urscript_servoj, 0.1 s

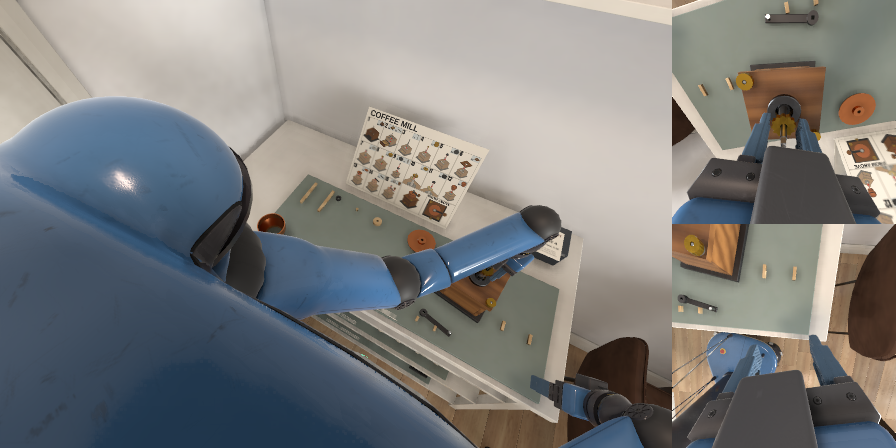R joints 19 -5 123 13 -105 -41, 427 -279 172, 28 14 -95, 45 -89 0, 69. L joints -27 38 64 0 -102 -165, 588 -42 176, 0 0 -100, 20 98 0, 38. Torso joints 729. Base. Camera 81 47 882, 40 37 -84, 67 -74 0
servoj([0.3232, -0.0933, 2.1501, 0.2334, -1.8273, -0.7072]) # right
rq_move(67) # right
servoj([-0.4711, 0.6572, 1.1247, -0.0030, -1.7801, -2.8758]) # left
rq_move(151) # left
set_torso([0.729])
set_base([0.000, 0.000, 0.0000])

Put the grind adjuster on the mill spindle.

servoj([0.2626, -0.1109, 2.1121, 0.3467, -1.6463, -0.7230]) # right
rq_move(119) # right
servoj([-0.4731, 0.6563, 1.1296, -0.0036, -1.7851, -2.4639]) # left
rq_move(124) # left
